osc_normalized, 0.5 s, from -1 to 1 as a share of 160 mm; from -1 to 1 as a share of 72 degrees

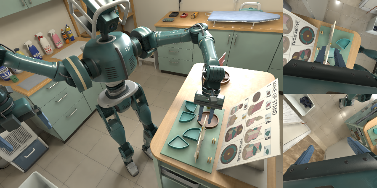R 321 -467 1273, 0 0 -100, 0 100 0, 110. L 571 117 1070, 14 -31 -94, -91 -42 0, 29. Base. Camera 822 -325 1667, -65 39 -65, 61 78 -14

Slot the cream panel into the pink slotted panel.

[0.000, 0.000, 0.000, 0.000, 0.000, 0.000, -1.00, 0.000, -0.013, -0.310, 0.000, 0.000, 0.000, 0.48, 0.000, 0.000, 0.000]
